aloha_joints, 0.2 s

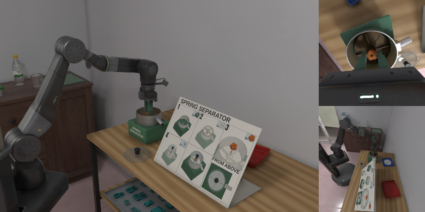R joints 39 41 61 0 78 -167, 473 -423 126, 0 0 -100, -80 -61 0, 28. Torso joints 336. Base. Camera -1028 -827 777, 91 21 -37, 23 -97 0
[0.688, 0.713, 1.067, 0.001, 1.360, -2.910, 0.25, 0.336, 0.000, 0.000, 0.000]

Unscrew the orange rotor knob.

[0.690, 0.709, 1.069, 0.002, 1.354, -2.917, 0.35, 0.336, 0.000, 0.000, 0.000]
